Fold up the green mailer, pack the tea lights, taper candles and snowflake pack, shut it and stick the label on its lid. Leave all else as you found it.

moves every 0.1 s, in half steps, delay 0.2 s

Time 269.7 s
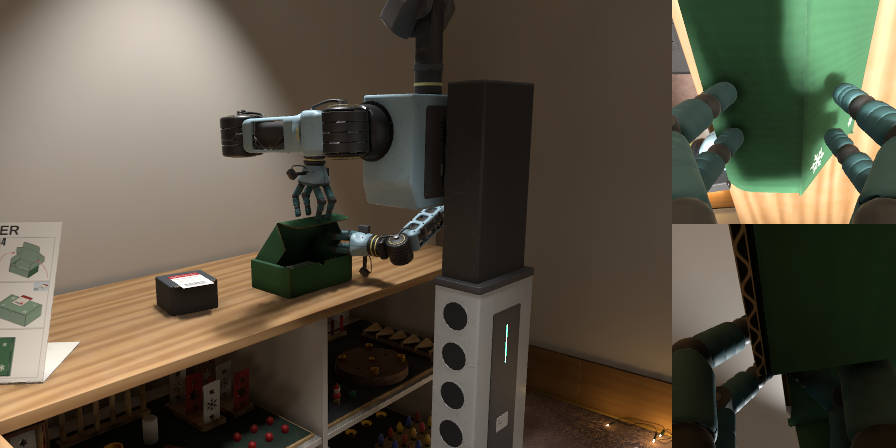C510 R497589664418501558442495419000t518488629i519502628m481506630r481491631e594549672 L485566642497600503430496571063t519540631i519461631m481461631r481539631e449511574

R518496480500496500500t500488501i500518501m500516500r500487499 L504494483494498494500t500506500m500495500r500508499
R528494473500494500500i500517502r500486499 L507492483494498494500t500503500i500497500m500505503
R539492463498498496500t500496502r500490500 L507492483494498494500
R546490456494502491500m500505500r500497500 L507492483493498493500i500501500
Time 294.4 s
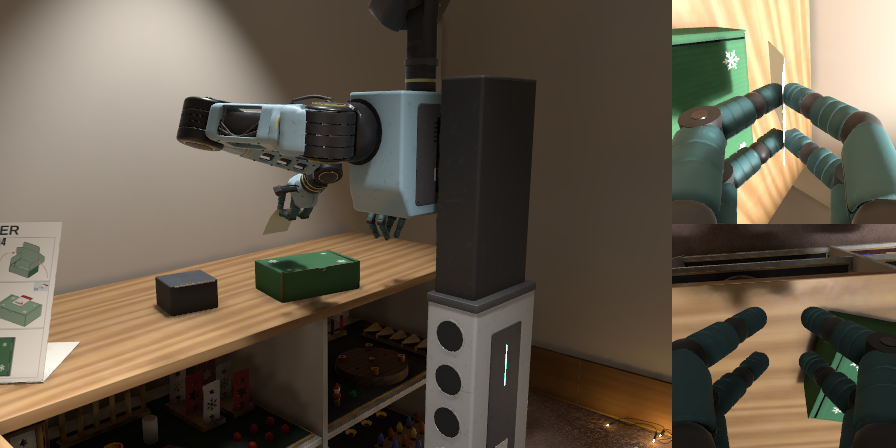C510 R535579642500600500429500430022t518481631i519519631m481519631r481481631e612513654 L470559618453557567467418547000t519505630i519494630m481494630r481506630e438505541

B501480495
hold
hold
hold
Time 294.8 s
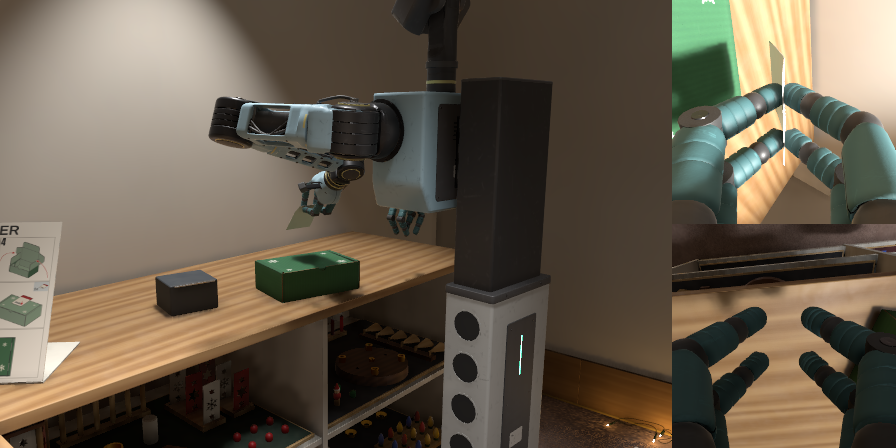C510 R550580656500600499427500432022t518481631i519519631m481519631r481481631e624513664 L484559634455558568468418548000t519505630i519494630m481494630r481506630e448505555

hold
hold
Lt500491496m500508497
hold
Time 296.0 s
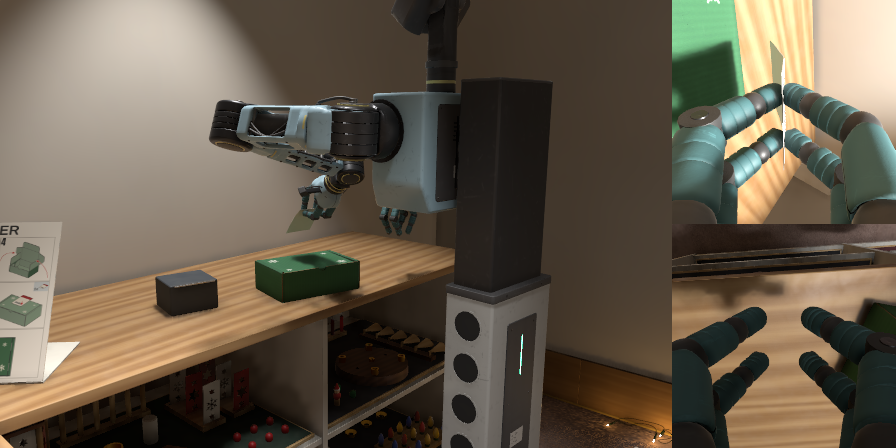C510 R544579656500600500429500430022t518481631i519519631m481519631r481481631e617514667 L484562633455557568468418548000t519505630i519493630m481494630r481506630e448507555

R368498504503482502500 L497540493
R367498506503482502500e370506498 L499532494
R373496507503482502500e378500489 L499520494
R381496506502484504500e388500481 L499510497
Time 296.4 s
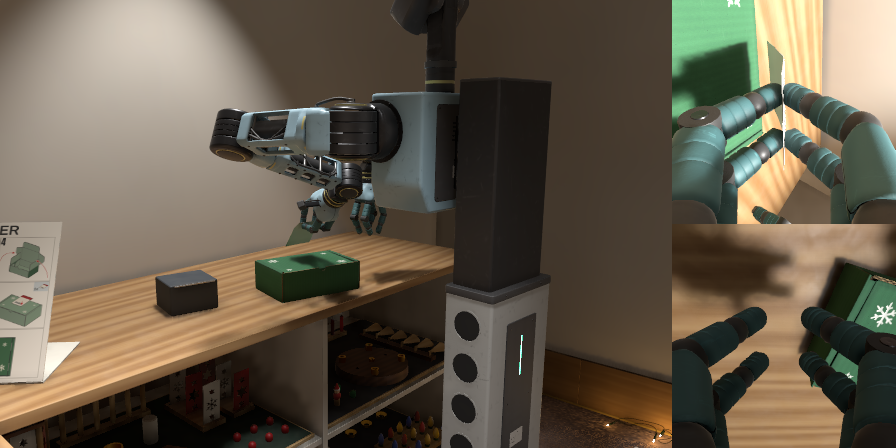C510 R520579657500600501437501422022t518481631i519519631m481519631r481481631e595517670 L483571633455557568468418548000t519505630i519493630m481494630r481506630e448511556

R397496504502486504500e403502477
R416498504502488504500e422498477
R447498504e449500483
R476498501
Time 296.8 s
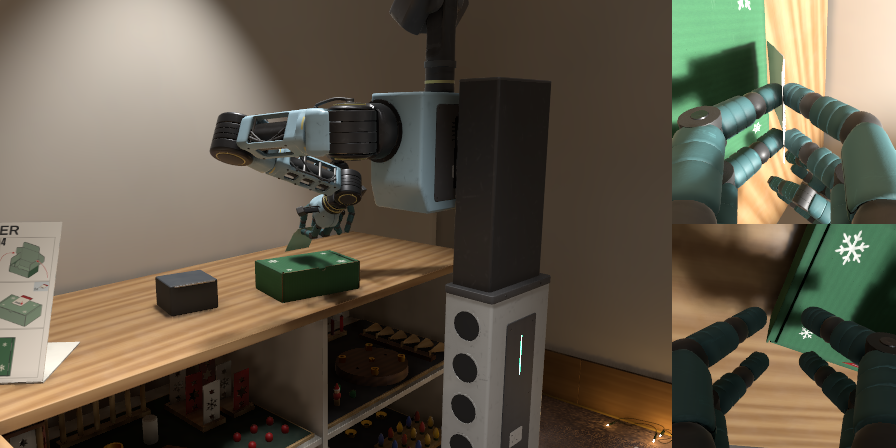C510 R499579658500600501445501417022t518481631i519519631m481519631r481481631e575517668 L483574632455557568468418548000t519505630i519493630m481494630r481506630e449512556

hold
hold
L501500498
hold
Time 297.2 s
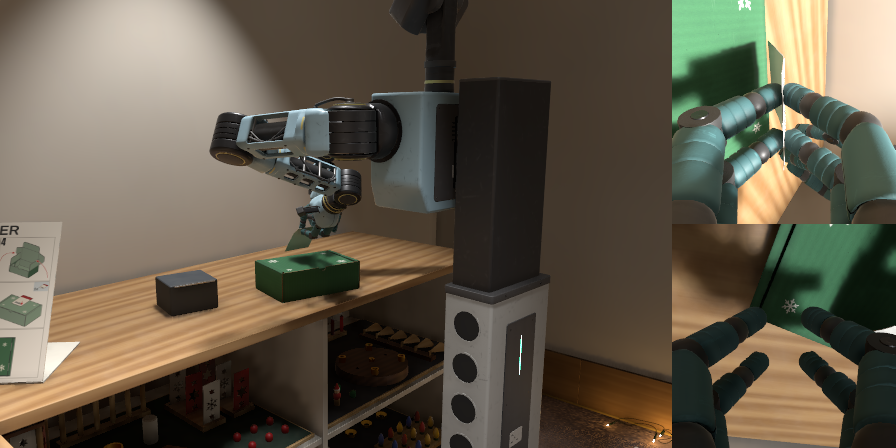C510 R492579659499600502447501415022t518481631i519519631m481519631r481481631e569517665 L483574632455557569468418548000t519505630i519493630m481494630r481506630e449512556

hold
L503508499
L504516498
L508526496503500502500
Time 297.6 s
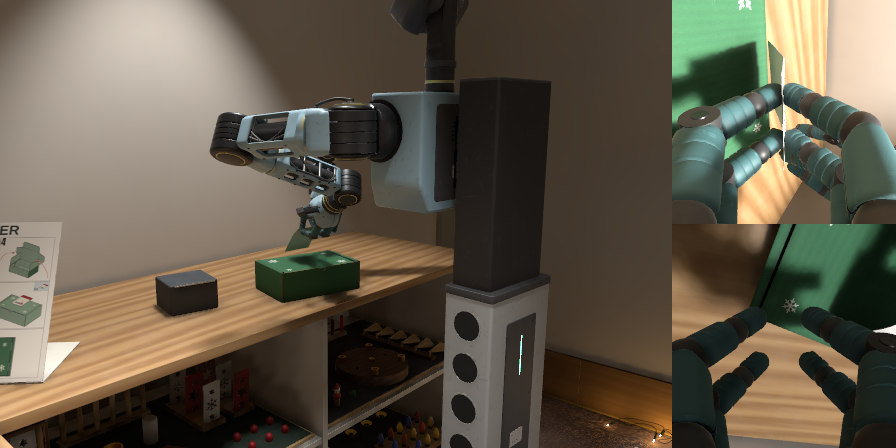C510 R492579659499600502448501415022t518481631i519519631m481519631r481481631e569517665 L483574632455557569468418548000t519505630i519493630m481494630r481506630e449513556

R501500498 L509532494505500503500
R499502497 L512536489507500504500
R494504494 L513538484508500506500
R487508487 L511534483508500506500
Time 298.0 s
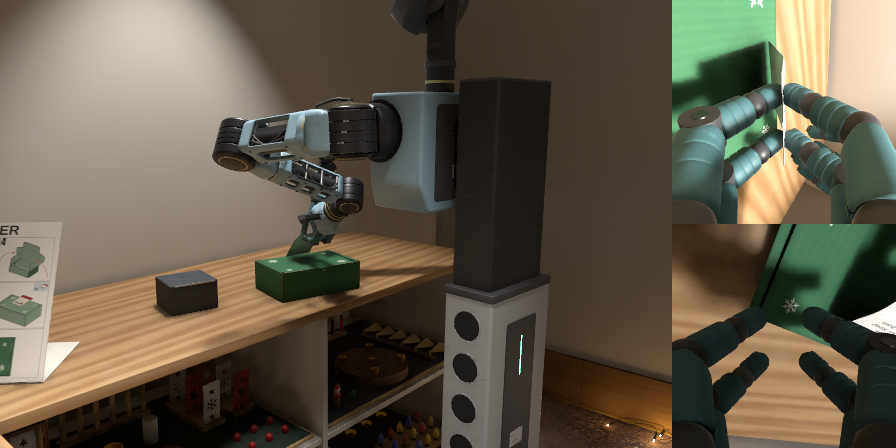C510 R492579659499600502447501415022t518481631i519519631m481519631r481481631e569517665 L484579632454556570469417546000t519505630i519493630m481494630r481506630e450515557

R478514478 L510532485508500506500
R469522470 L506530487507500504500
R460528462 L507526490505500503500
R457532457 L504522493
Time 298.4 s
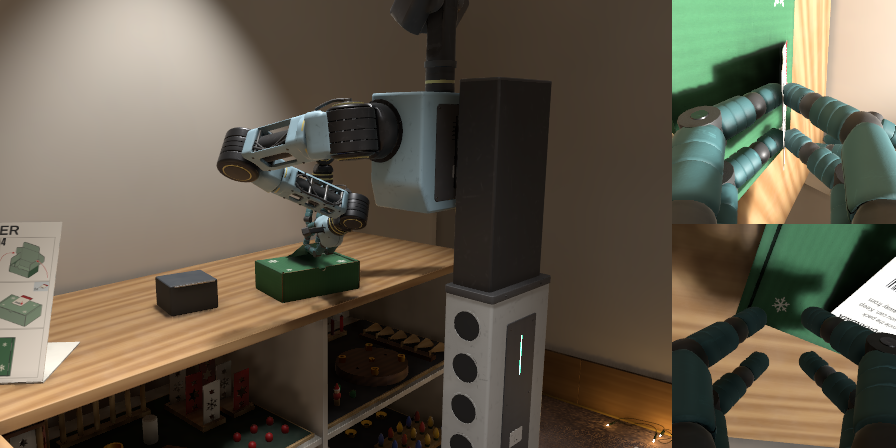C510 R490580657499600502447501415022t518481631i519519631m481519631r481481631e567518664 L485584630453551572472414543000t519505630i519493630m481494630r481506630e452521559

R458532455 L503520495
R461532457 L502516497502500501500
R466530461 L502510497
R473528468
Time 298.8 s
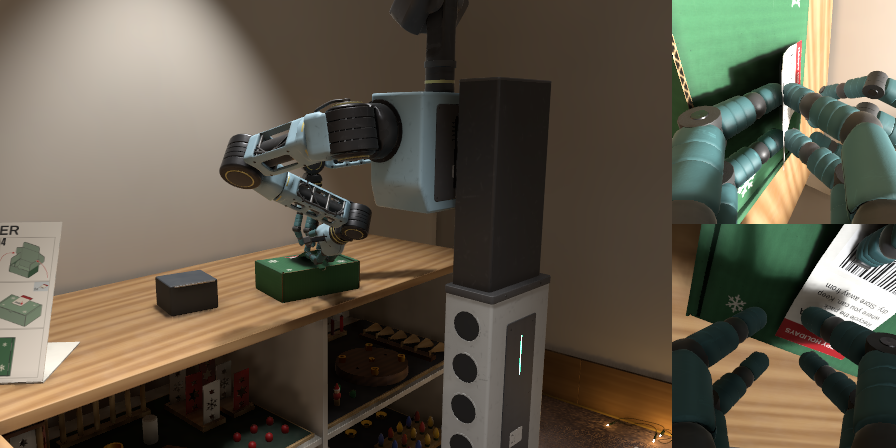C510 R482587649499600502447501415022t518481631i519519631m481519631r481481631e559521660 L486589629452549573473413541000t519505630i519493630m481494630r481506630e453524559

R483526475 L501502498
R491522485
R497520491
R501518496
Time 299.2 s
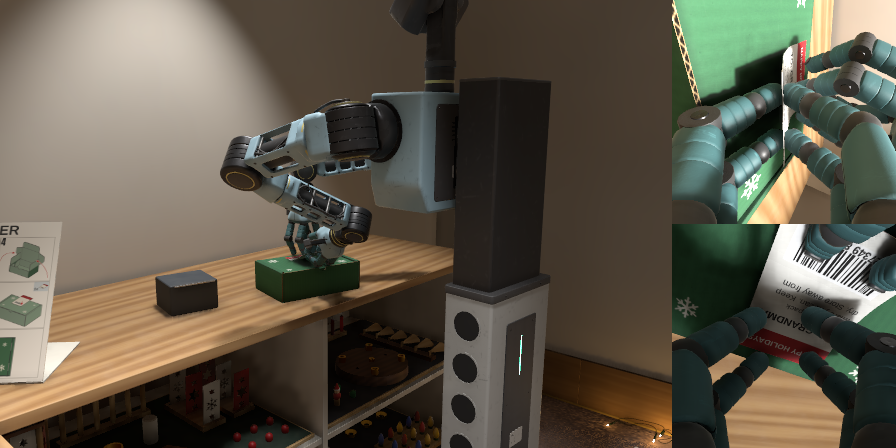C510 R477592644499600502447501415022t518481631i519519631m481519631r481481631e553524655 L486590629452548573473412540000t519505630i519493630m481494630r481506630e453525560

R501516498
R503514499i500503502
L502496497
Ri500504504
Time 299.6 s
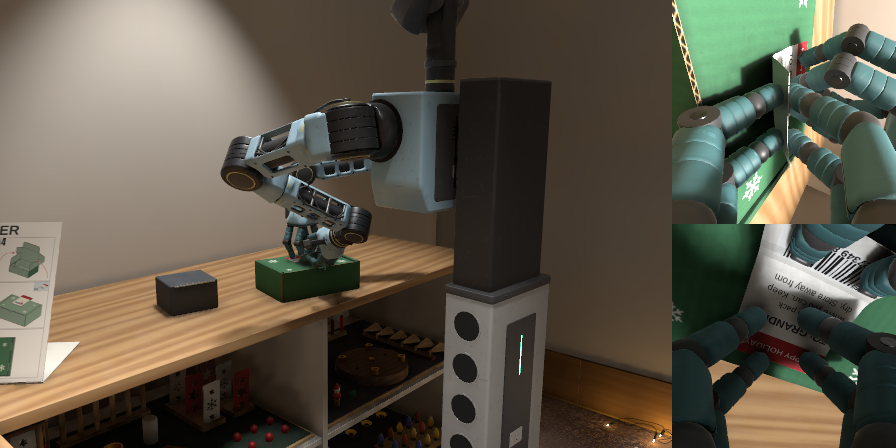C510 R477594643499600501448500415019t518481631i519517629m481519631r481481631e552525654 L486591629452548573473413540000t519505631i519493630m481494630r481506630e453525560

Ri500505504
hold
R503512502503500499500i500506504 L501500498
Ri500507504
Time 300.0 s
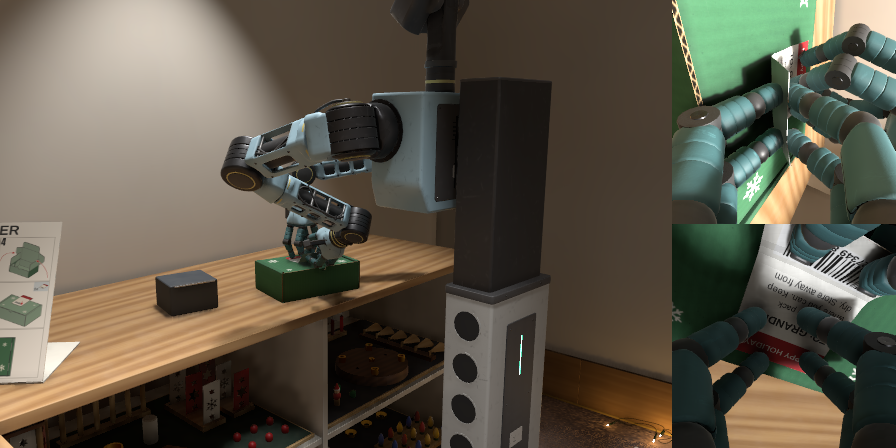C510 R477594643499600501448500415019t518481631i519516630m481519631r481481631e552525653 L486591629452549573473413541000t519505631i519493630m481493631r481506630e453526560

Ri500507503 L501498498
Ri500508503
hold
Lt500494497i500507497m500507497r500494497
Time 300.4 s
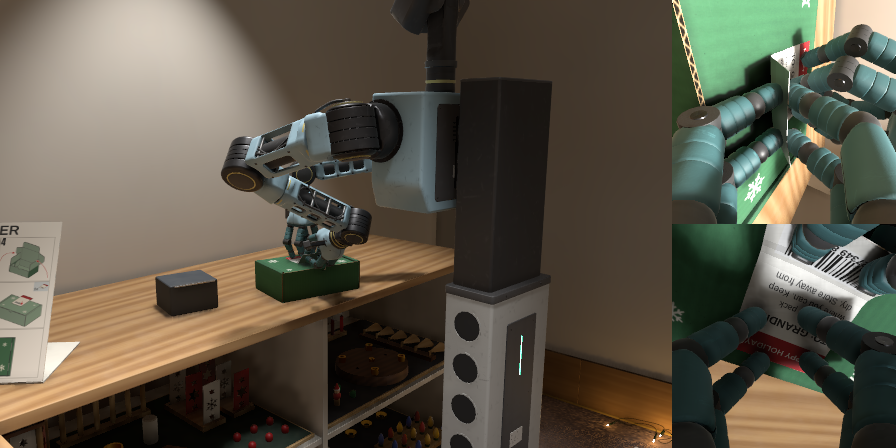C510 R477594643499600501448500415020t518481631i519517631m481519631r481481631e552525653 L486591629452549573473413540000t519505631i519492630m481493631r481506630e453526560

R503512499i500509503 Lt500499499i500502499m500502499r500499499
Lt500502500i500498500m500499500r500502500
Lt500504500i500497500m500497500r500504500
Ri500510503 L501498498t500508500i500494500m500494500r500507500
